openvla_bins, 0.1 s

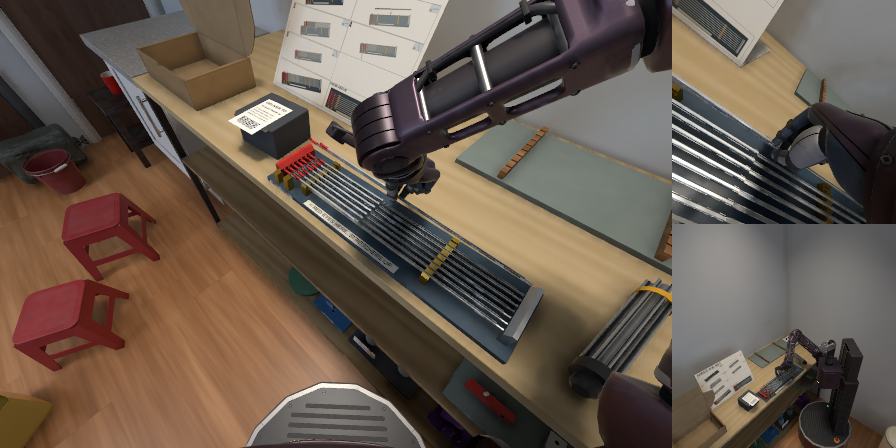R 105 -51 472, -5 57 82, 73 -54 41, 1, tips 13 31 104, 20 44 105, 6 46 105, -8 34 53, -18 33 48. Base. Head 2 52. Camera 1146, 0 -62 -79

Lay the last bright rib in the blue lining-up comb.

128 129 130 126 132 127 0 128 128 128 128 128 128 128 128 128 128 128 128 128 128 128 128 128 128 128 128
